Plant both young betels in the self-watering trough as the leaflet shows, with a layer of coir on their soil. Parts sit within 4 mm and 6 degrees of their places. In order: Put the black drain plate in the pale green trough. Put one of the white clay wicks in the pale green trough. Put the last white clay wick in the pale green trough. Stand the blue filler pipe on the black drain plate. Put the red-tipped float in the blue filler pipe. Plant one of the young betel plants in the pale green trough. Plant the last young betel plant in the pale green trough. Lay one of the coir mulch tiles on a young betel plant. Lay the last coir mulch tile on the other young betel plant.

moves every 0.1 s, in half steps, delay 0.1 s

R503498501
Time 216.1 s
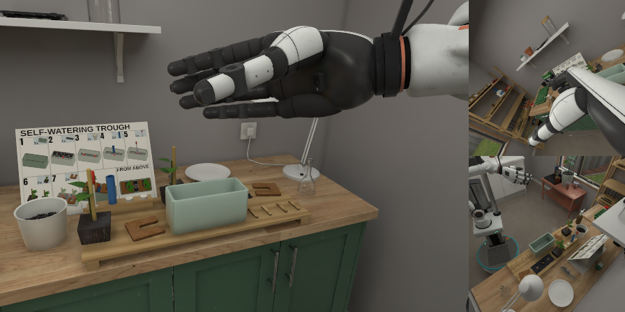C520 R489510339408524469469503595136t521485675i530648677m506649678r482650673l460647646e659516350

B501504500
B505515500
B510529500
B514541500
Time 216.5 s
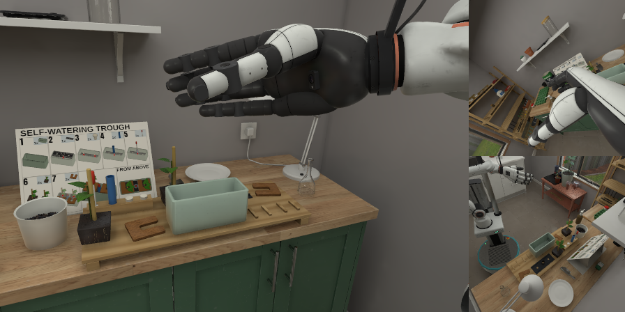C520 R486510340408523469469503595136t521484675i530648677m506649678r482650673l460647646e656516351

B516549500
B518553500
B518552500
B516547500
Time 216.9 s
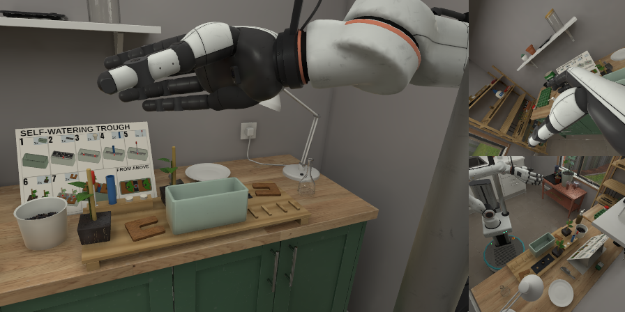C520 R462510347408524469469503595136t521484675i530648677m506649678r482650673l460647646e635516357

B513538500
B508526500
B504512500
hold
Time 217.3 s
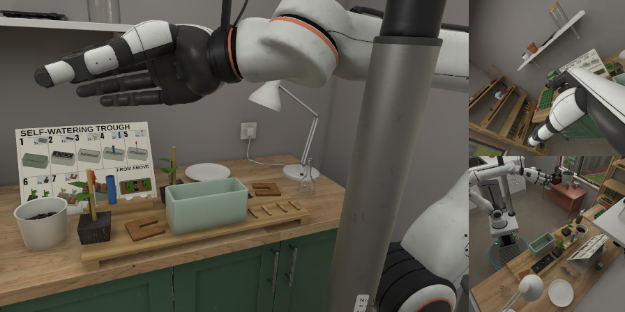C520 R447510351408524469469504595136t521484675i530648677m506649678r482650673l460647646e618516362

hold
hold
hold
hold
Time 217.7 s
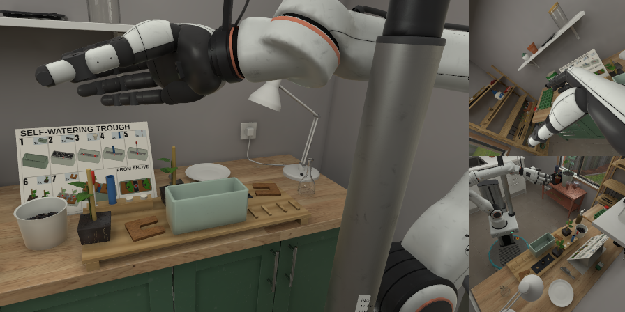C520 R448510351408524469469503595136t521484675i530648677m506649678r482650673l460647646e617516362

hold
hold
Ri499500500m500495500
Ri496500500m500466495r500478502l501493503
Ri494500500m501428470r501439488l503462509
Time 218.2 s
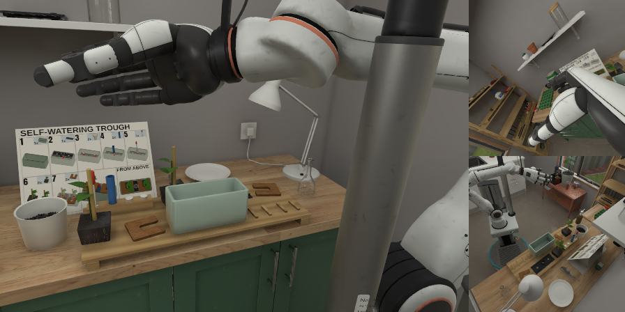C520 R447510351408524469469503595136t521484675i530648677m506648678r482650673l460647646e617516362

Ri493500499m502428443r503413448l509419487
Rm503456440r503436425l509419447
Rm502485465r502474440l505454435
Rr501498473l501491459
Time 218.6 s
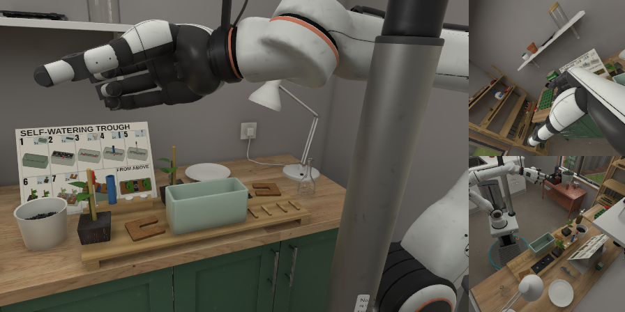C520 R448510351408524469469504595099t521484675i522644678m508565616r485556609l469555614e617516362

Rm500498493l501501487
R501500502t500501500i499500500r500501497l501502494
R500506513502498495500t500507501i500495500
R500514530504496488500t500512501i500490500r500500499
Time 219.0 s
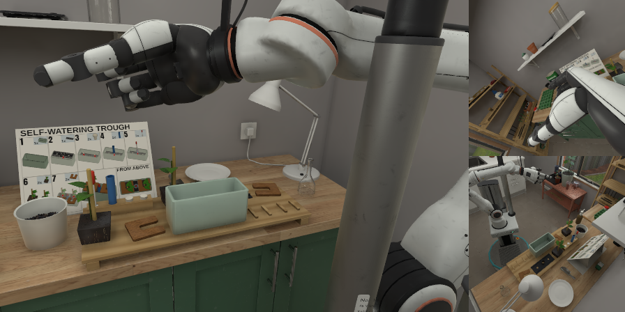C520 R447510351408524469469503595096t522485675i521643678m508562606r486557594l470555587e617516362

R500522545504496482500t500515501i500489500
R499526556506494476500t500513500i500489499
R500528558508492476500t500513500i500489500
R500526558509492478500t500513500i500489500
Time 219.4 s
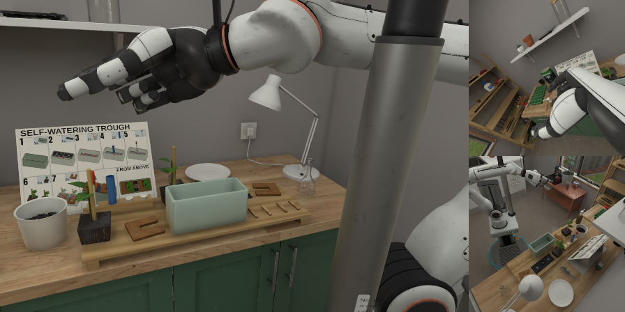C520 R447517361414539466465504593070t522503677i521627678m508562606r486557594l470556585e617516354

R501530559511490477500t500513500i500487500
R501530561511488479500t500511500i500488500
R505532564511488479500t500510500i500488500
R506534568513488478500t500510500i500488500
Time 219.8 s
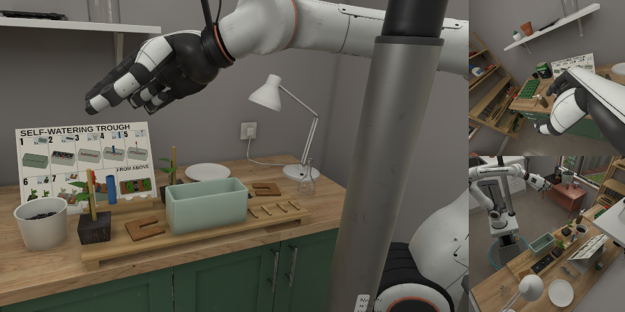C520 R447524374425555462458504590047t522518677i521612678m508562606r486557594l470556585e611513344

R505536573515484477500t500509500i500494500
R508540578515482477500t500509500i500495500
R510542584517480477500t500501500i500496500l500500499
R514546591520476478500t500510498i501485497m500500497r500500497l501500497
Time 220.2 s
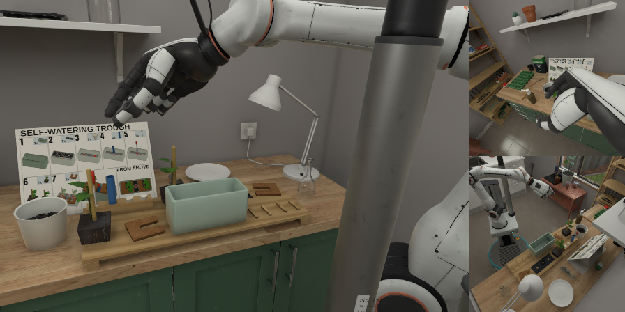C520 R449534390441571460447503585031t522530677i522603678m508562605r486557594l470556585e598509340

R516548594518474479500t500502500i500498500m500501500r500500501l501500500
R518548596518472480500t500507499i500494499m500501500r500501500l501500500
R521546592519470482500t500497501i499505501m500500502r500500502l500500501
R525546591518470485500t500499501
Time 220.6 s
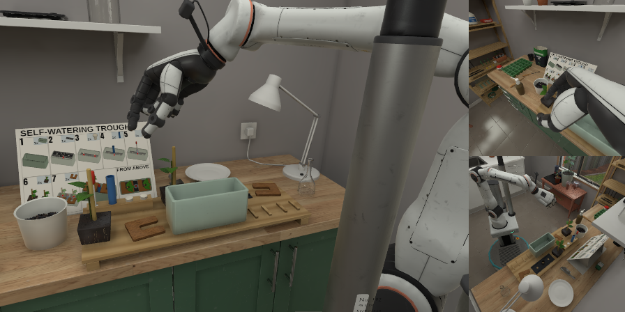C520 R453545411462584461430502572023t522535676i522596677m509562604r486557593l470556584e582505346

R528546592517468487500i499504501m500500501
R530548593517468487500
R529548591517468489500
R529546590517468489500
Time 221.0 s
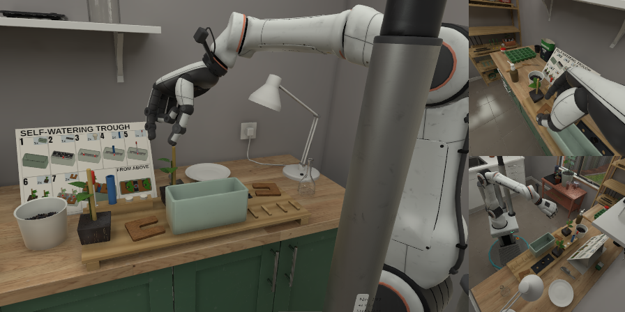C520 R459554429478591464417502555027t522533677i522600678m509562605r486557594l470556585e569505358

R531548589518466491500
R532550586519466493500
R532552582519468493500
R536554580519470495500
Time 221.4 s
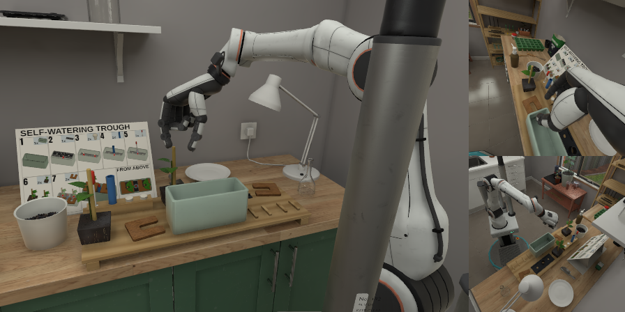C520 R467567452494597475405502530027t522533677i521600678m509562605r486557594l470556585e560508374

R538558580522470496500
R537558576522468496500
R538560573523468498500
R541566572523470500500
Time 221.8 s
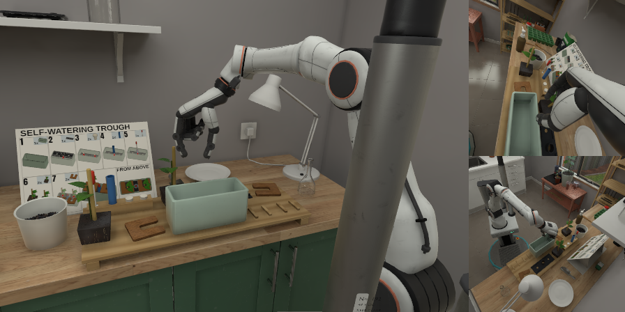C520 R474579468501599488400502509027t522533677i521600678m509562605r486557594l470556585e556513387

R542568568522470502500
R541568566523470504500
R545570564524470506500
R546572560522470507500
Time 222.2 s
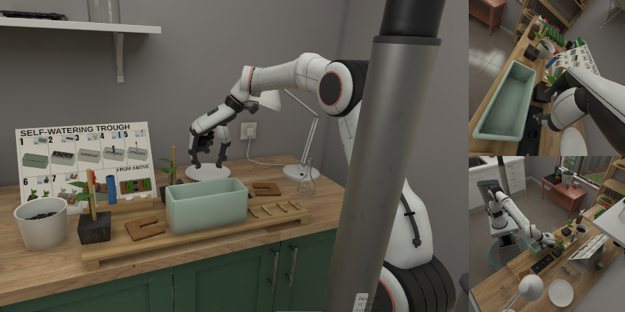C520 R484596487500600508401501483027t522533677i521600678m509562605r486557594l470556585e555519397

R543570554522474507500
R536560546519478506500
R529544532513482506500
R520528518508490505500
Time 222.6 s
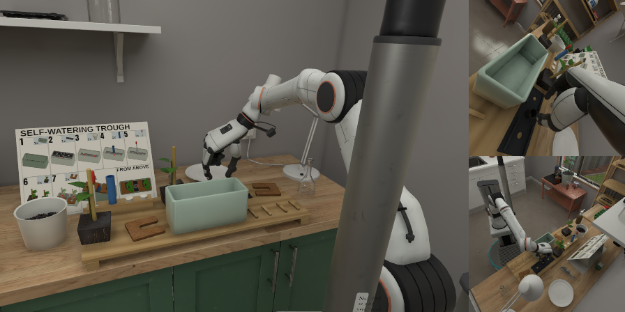C520 R492610499492597521407500464027t522533677i521600678m509562605r486557594l470556585e557524406

R512514508505496502500
R505504502
hold
hold
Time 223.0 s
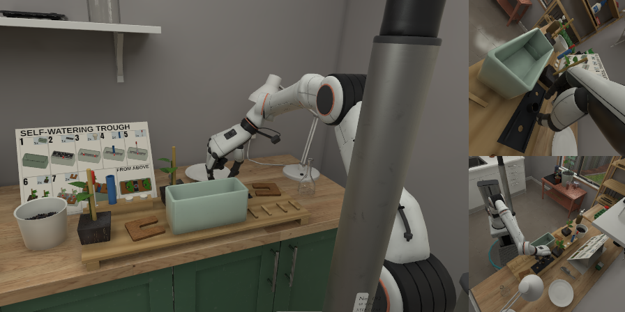C520 R493614502490597524408499461027t522533677i521600678m509562605r486557594l470556585e558526408

hold
hold
R503496497
R505494496
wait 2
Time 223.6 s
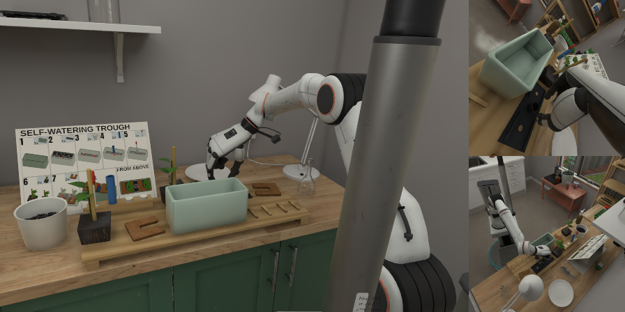C520 R494613502490597524408500461027t522533677i521600678m509562605r486557594l470556585e558526408

R501498497
hold
R501504497
R503520497
R503534497500498500500
R503540497
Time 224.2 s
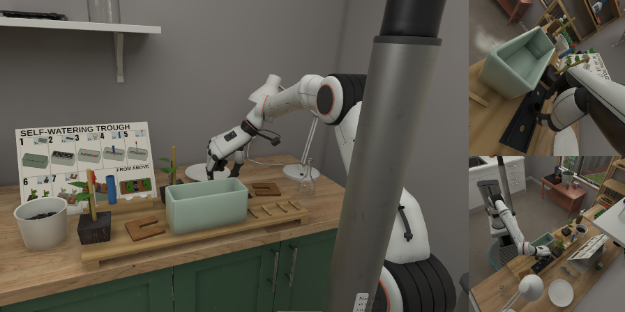C520 R494616501490597524408500461027t522533677i521600678m509562605r486557594l470556585e558526408

R504538499
R504530499
R503518497
R503508497
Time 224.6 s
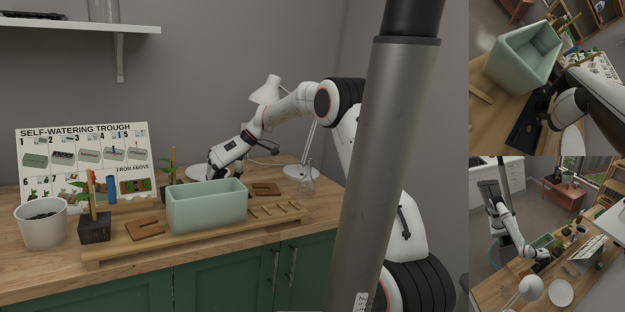C520 R494624502490597523408500461027t522533677i521600678m509562605r486557594l470556585e557528410

hold
hold
R504500499
R504502499t500505500i500496500
Rt500507500i500494500
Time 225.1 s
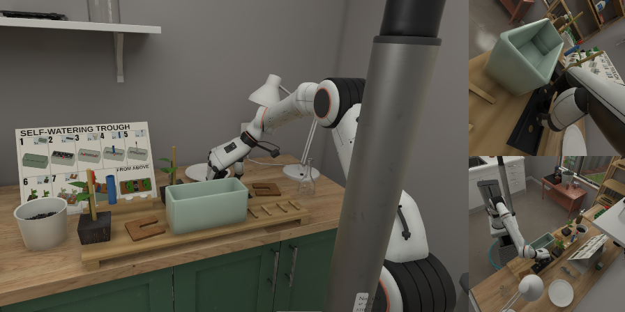C520 R494625501490597524408500461027t522533677i521600678m509562605r486557594l470556585e557528411

Ri500494500
R501498497t500505500i500494500
Rt500505500i500494500
Rt500505500i500493500
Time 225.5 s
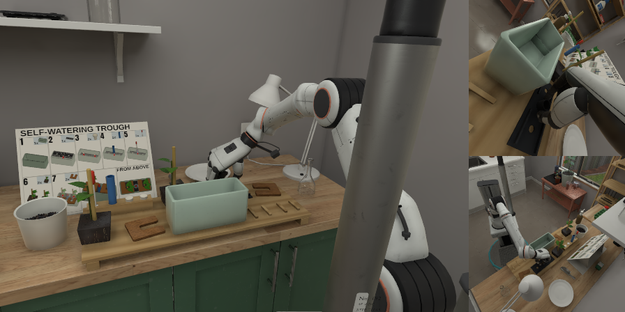C520 R494626501490597523408500461015t522541677i522593679m509562605r486557594l470556585e557528411

Rt500501499i500497499
Rt500507498i501491498m500500498r500500498l500500499
Rt501514496i502486496m500499495r500500496l501500496
Rt501519495i502482495r500500496l501501496
Rm500500495r500500496l501501496
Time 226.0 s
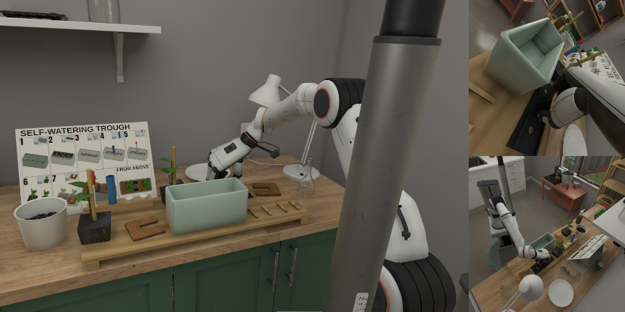C520 R494626501490597523408500461013t522542677i522590678m509562603r486557592l470556583e557528411

Rt501519495i502482495m500500495r500500496l501501496
R504494499r500500496
R504476499m500500496r500501496l500501497
R504454499m500500496r500501496l500501497
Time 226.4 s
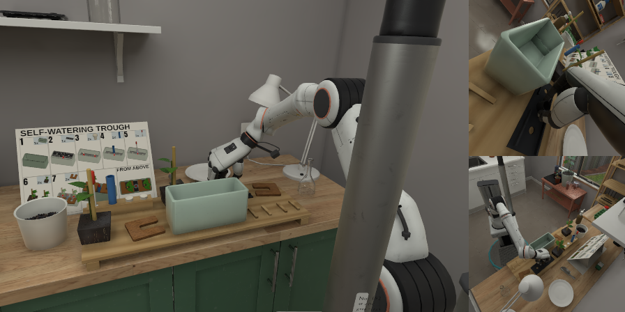C520 R494626501490597523408500461012t521542677i522589678m509562598r486557587l470557578e557528411

R506428504502502499500
R510410511m500500496r499501496l500501497
R515398512500502500500
R515396501498504501500m500501497r500502498l500501498
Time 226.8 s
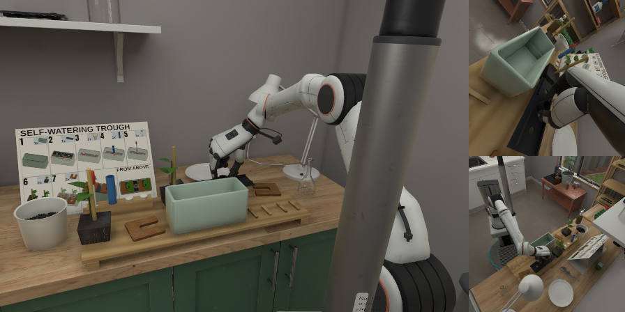C520 R495611503490596525408500461012t521542677i521589679m509562593r486558582l470558574e558525408

R510406469500502500500
R503426433500498500500m500502498r500502499
R494446408500496500500
R490464397500496500500
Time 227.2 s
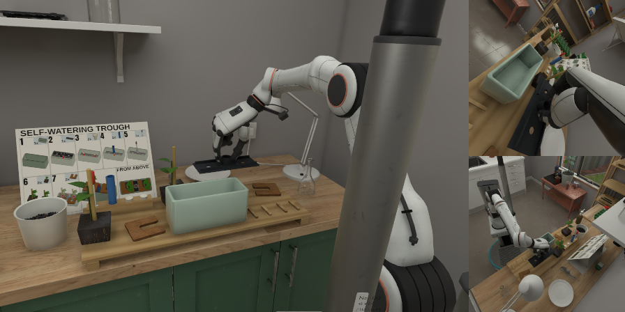C520 R497592496490596525408500462013t521542677i521589679m509563590r486560580l469559573e561519399

R480484392497496499500
R468498397
R460516410
R459528430
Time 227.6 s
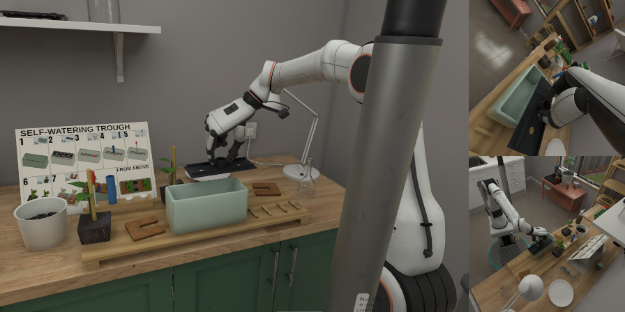C520 R493587477489596525408500460013t521542677i521589679m509564589r486560580l469559573e563510381

R466528453498500501500
R480518473498502501500
R493506488
R500500496
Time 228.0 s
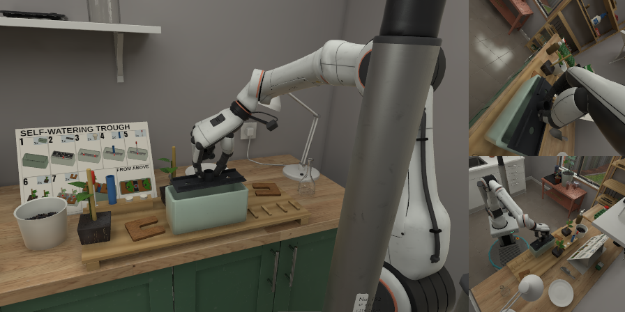C520 R484593463490597524408501461013t521542677i521590679m509564589r486560580l469559573e563508375

hold
hold
R503508497499500503500
R503516497498502505500
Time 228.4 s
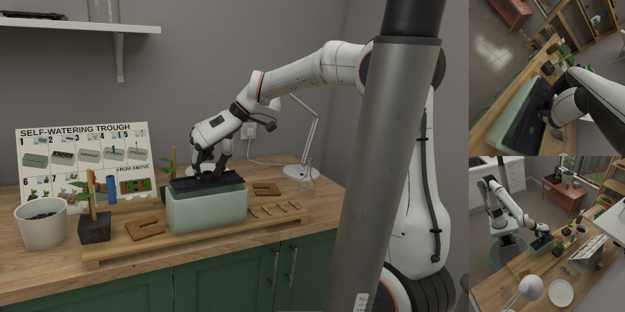C520 R484593463490597524408500461013t521542677i521589679m509564589r486560580l469559573e563508375

R503520497
R503520497
R503516497
R504510499
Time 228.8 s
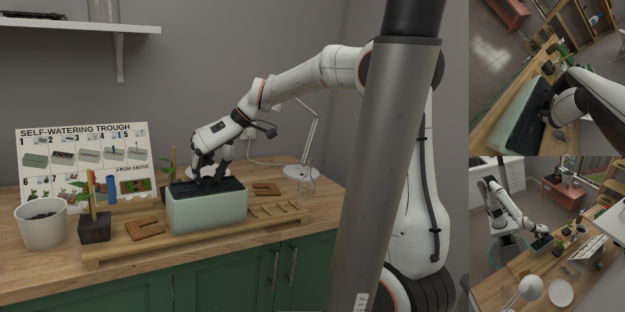C520 R484598463488597523408498462013t521542677i521589679m509564589r486560580l469559573e563508376

R504504499
hold
hold
hold
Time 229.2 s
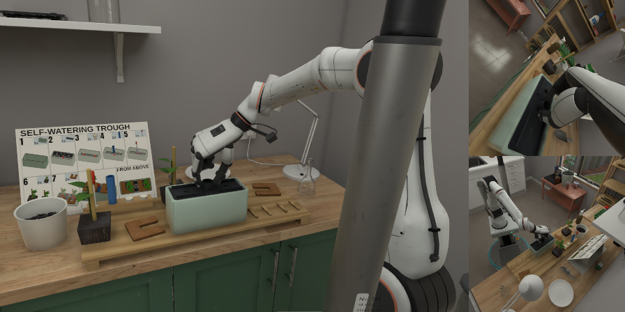C520 R484600463488597523408498462013t521542677i521589679m509564589r486560580l469559573e563508376

R502514499
R502532499
R501542497t503519495r499501499
R503544497500500500500
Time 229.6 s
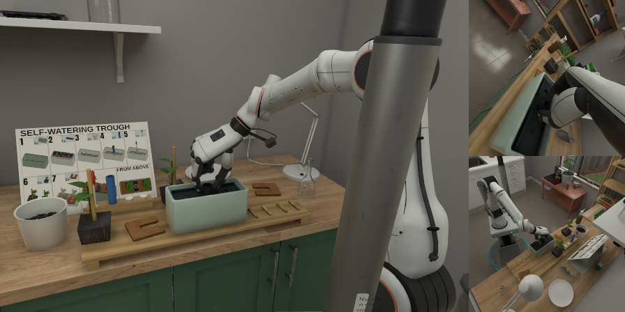C520 R484605463488597523408498462013t521542677i521589679m509564589r486560580l469559573e562509377

R503540497
R504532499
R503522497
R503514497
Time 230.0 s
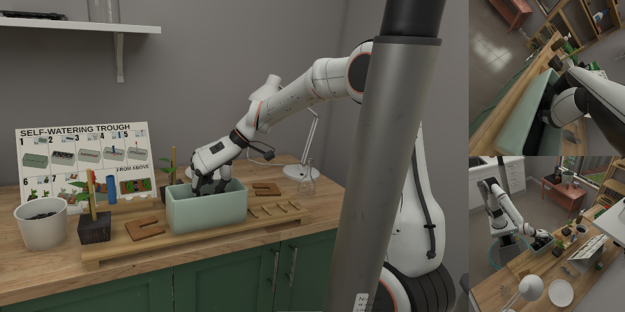C520 R484613463488597522408498462013t522542677i521590679m509564589r485561580l469559572e561510380

R502504499
hold
hold
hold
R503498497t501510498i501491498
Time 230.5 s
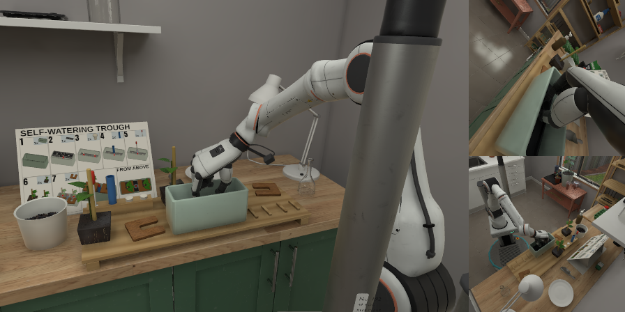C520 R484615463488597522408498462013t522542677i521590679m509564589r485561580l469559572e561510381

Rt499500500i500499500
Rt500499500i500501500
Rt500498500i500501500
Ri500502500
Rt501498500i500502500
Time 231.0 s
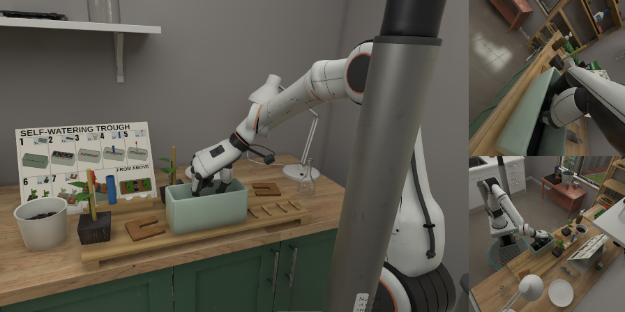C520 R484615463488597523408498462016t521540677i521592679m509564589r485561580l469559572e561510381

Rt500494499i500506499m500498506r500500504l501498503
Rt500495499i500505499m500499506r500498505l501496505
Rt500498500m500499511r500497510l501497507
Rm500500506
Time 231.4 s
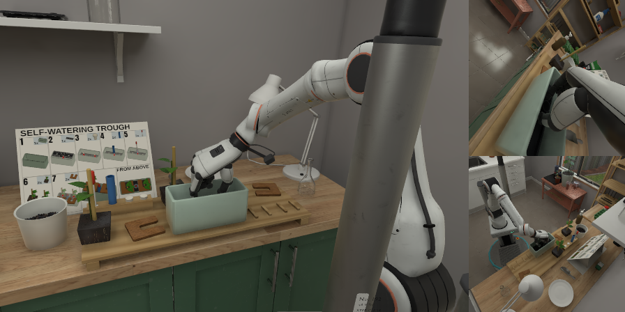C520 R484615462488597523408498462024t521535676i521597678m509563594r486559584l469556576e561510381

R502488499t500501500i500499500m499501505r500500505
R502468499m499500503r500500503l501500502
R502450499m500500503r500500503l501500502
R504438499m500500503l500500503
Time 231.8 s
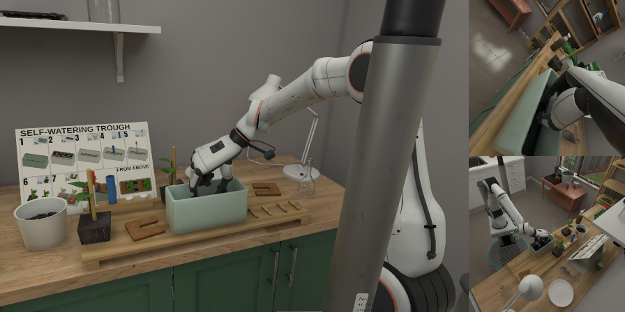C520 R484610463488597523408498462023t522536676i522598678m509562601r486558591l470555581e561510380

R503444497m500500503r500500502
R502458499m500500503l500500502
R502478499
Rl501500501
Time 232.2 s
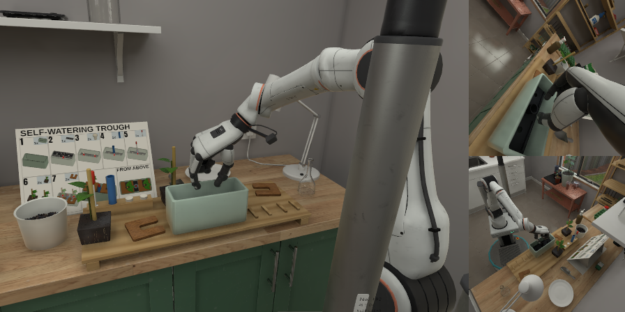C520 R484601463488597523408498462022t522536676i522598678m509562604r486558594l469555584e563508376

hold
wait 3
Rt499494502i499507502
Rt499479503i499522503
Rt500467502i499540500
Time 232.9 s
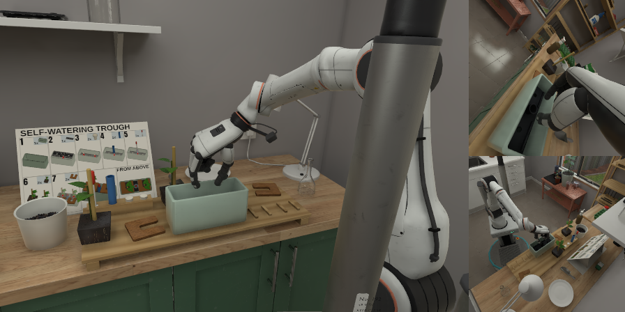C520 R484600463488597523408498462029t521532678i521602680m509562605r486558594l470555584e563508376

Rt501458497i501540496
Rt501469496i501527495
hold
Ri500503499
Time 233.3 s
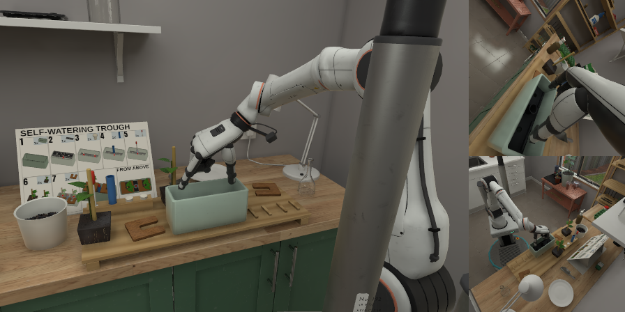C520 R484600463488597523408498462097t522487676i521648676m509562605r486558594l470555584e563508376

hold
Rt500502501i500497501
R497494499500504500500t500507501i500493502
R494488500498506501500t500511501i500487502
R489482500498508501500t500513501i500485501
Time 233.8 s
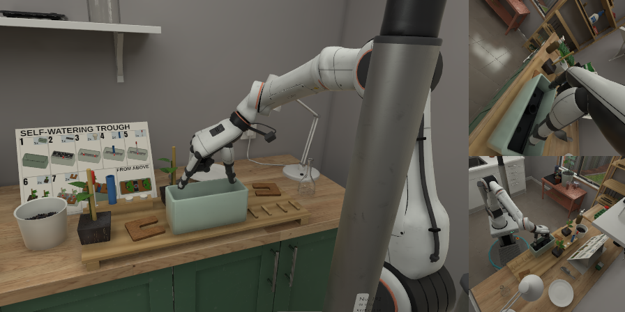C520 R483599463489597522407498464093t522488676i521643678m509562605r486558594l470555584e563508376

R487478499498510501500i500489500
R480474499498512501500i500490499
R475472503498514501500i500490500
R469472503496518501500t500502498i500489500
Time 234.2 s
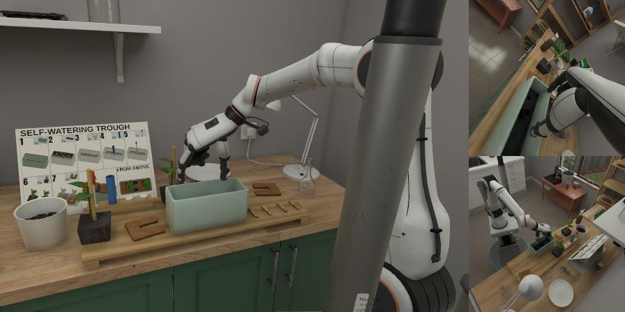C520 R479595463490597521404497472071t522501678i522626678m509562605r486558594l470555584e563508375

R463470503497522503500t500508499i500488497
R457470505499524503500t500510500i500489493
R453472505498524501500t499511500i500488484
R451478505498524501500t500511500i502488482
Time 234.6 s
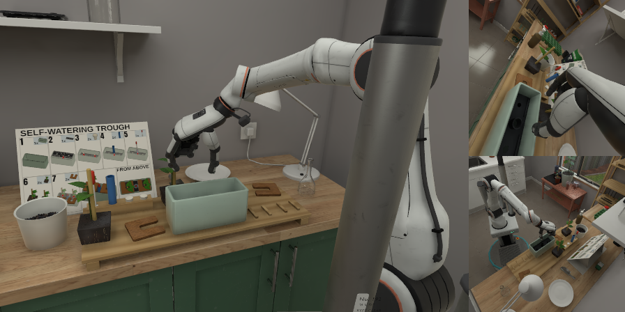C520 R470589464494598519401496488055t522509677i522609673m509562605r486558594l470555584e561508374

R452482507498524501500t500510498i502490487
R452488507500524500500t500509494i502490495
R450494508500522500500t500510487i500498499
R450498508500522500500t501511480i500496500
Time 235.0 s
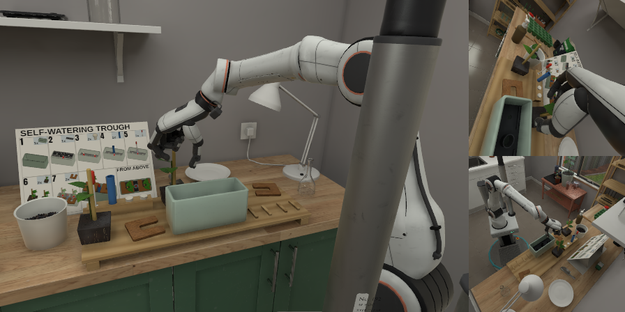C520 R459586466498598517400497507035t522523673i524595657m509562605r486558594l470555584e557509376

R450502508500522500500t501511484i500498500
R450506508502520499500t502510492
R450510508501520497500t500503500
R450512508499522498500t500500502i501494497m500500498r500500498l500500499
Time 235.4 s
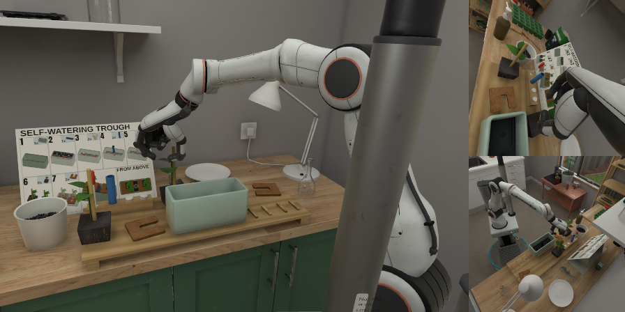C520 R449587468502599516402499521021t523536655i524593657m509562605r486558594l470555584e550512379

R450514510500522500500t500495499i500499500m499500500r500499500l500500501
R452518509498524501500t501502498m500500501l500500501
R454522508498524501500t501505497i500499500m500500501r500500501l501500500
R457526510499526503500t501512497i501492497m500500497r500501497l501501497
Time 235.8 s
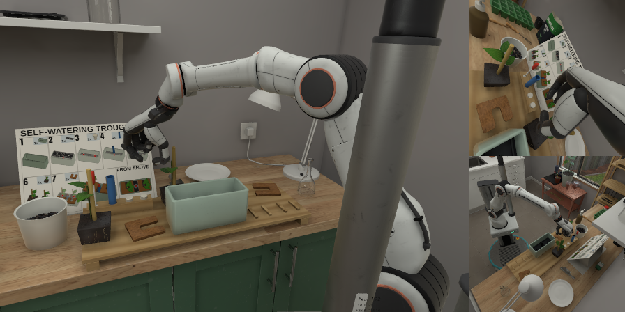C520 R437591470507599512409501541020t524536655i524592657m509562605r486557594l470555585e542516383

R460532508497526503500t500501500i500500499m500500501r500501500l501500500
R465536509498526505500t500500501i499503501m500500501r500500501l500500501
R469540509498526507500i499505502m500500502
R475542507496526508500
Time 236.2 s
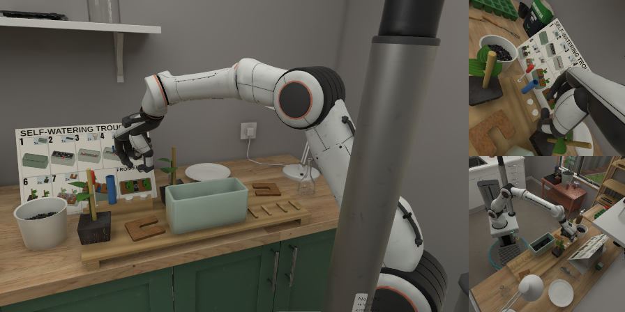C520 R427599473506600507419501558015t524541654i525591656m509562605r486557594l470556585e534522387

R479542508496524508500
R485540506498522507500
R490536502500518506500
R496530500500516506500
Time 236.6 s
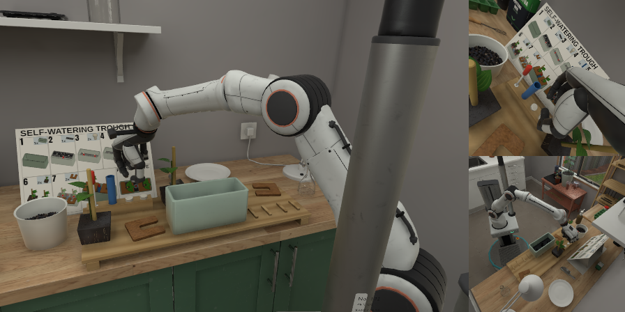C520 R422608474502600503430499572015t524541654i524592657m509562605r486557594l470556585e529526389

R498524501500512506500
R501518502500510506500
R500514500501508504500
R500508500501504502500
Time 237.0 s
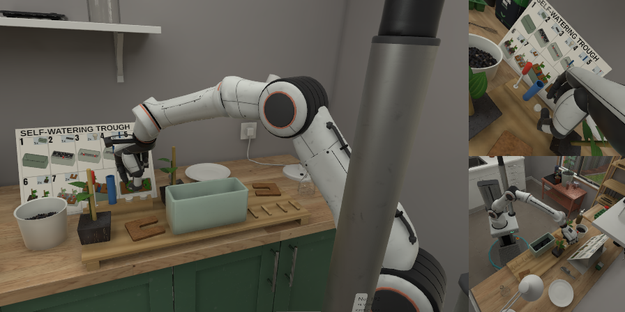C520 R421613475498600502438497578015t524541654i524592657m509562605r486557594l470556585e528527389

R501506497500502500500
R504502499
hold
hold
